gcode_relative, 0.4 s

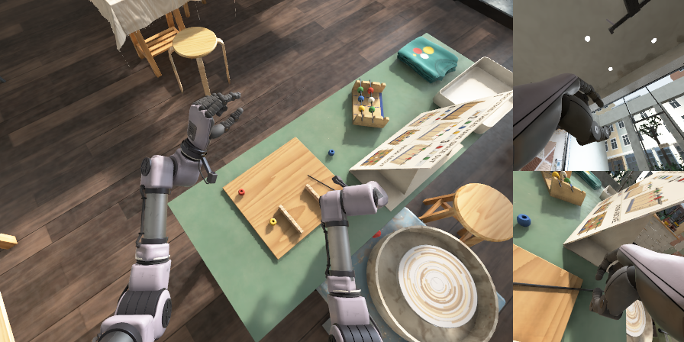R 482 -334 38, 0 0 -100, 52 -85 0, 5, tips 16 32 109, 22 61 110, 5 44 74, -11 40 66, -27 38 59. L 616 49 345, 64 -77 5, -10 -15 -98, 23, tips 15 -20 124, 23 -72 125, 5 -44 74, -11 -40 66, -27 -38 59. Base. Head 0 65. Camera 221 0 806, 43 0 -90, 0 -100 0

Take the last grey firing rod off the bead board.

T1 G91 G1 X0.9 Y-0.1 Z-6.7 A0.0 B0.0 C0.0 S5.5
T2 G91 G1 X0.0 Y0.0 Z0.0 A0.0 B0.0 C0.0 S23.1
